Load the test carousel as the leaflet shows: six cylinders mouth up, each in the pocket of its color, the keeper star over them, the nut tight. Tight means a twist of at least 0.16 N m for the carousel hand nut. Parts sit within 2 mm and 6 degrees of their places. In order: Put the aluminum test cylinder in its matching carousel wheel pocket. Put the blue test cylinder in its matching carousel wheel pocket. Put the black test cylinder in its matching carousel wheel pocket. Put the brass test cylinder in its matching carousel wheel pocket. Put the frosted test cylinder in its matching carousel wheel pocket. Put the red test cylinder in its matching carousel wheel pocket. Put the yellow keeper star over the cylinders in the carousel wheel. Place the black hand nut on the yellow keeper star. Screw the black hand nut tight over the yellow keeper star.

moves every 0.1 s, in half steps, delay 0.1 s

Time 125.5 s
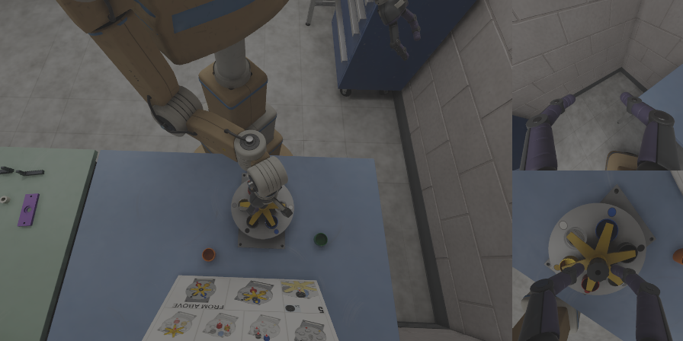C570 R507682290499600499442499418040t500471646i500528647e454625332 L611635394565561455443499418069t500543646i500458647e525629459

R498496501502392499500
R498496501500392500500
R498498501500390500500
R498498501502390499500
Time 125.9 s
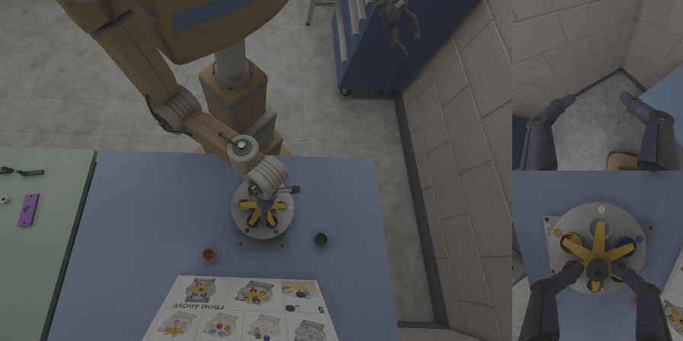C570 R507682290499600499522499402040t500471646i500528647e454625333 L611635394565561455443499418069t500543646i500458647e525629459

R499498502502392499500
R499498502502390499500
R498498501502390499500
R498496501500392500500
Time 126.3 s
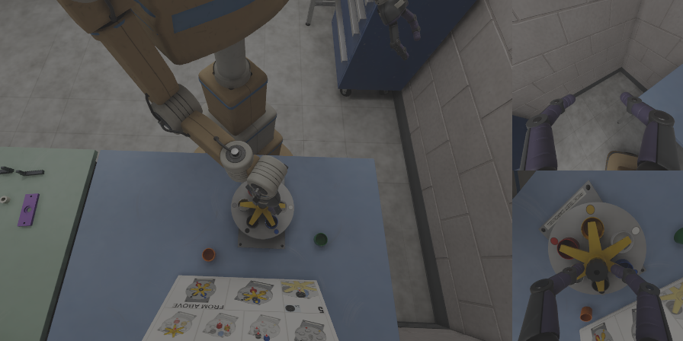C570 R507682290499600500582500442040t500471646i500528647e454625333 L611635394565561455443500418069t500543646i500458647e525629459

R498496501500390500500
R498498501500390500500
R498498501502390501500
R499498502502392501500
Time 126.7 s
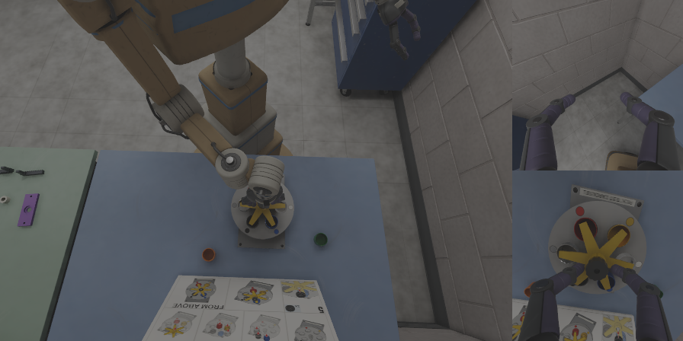C570 R507682290500600499595501532040t500471646i500528647e456624331 L611635394565561455443499418069t500543646i500458647e525629459

R501496502500392500500e517486478
R498496501500390500500
R498498501502390501500
R498498501502388501500e510488478
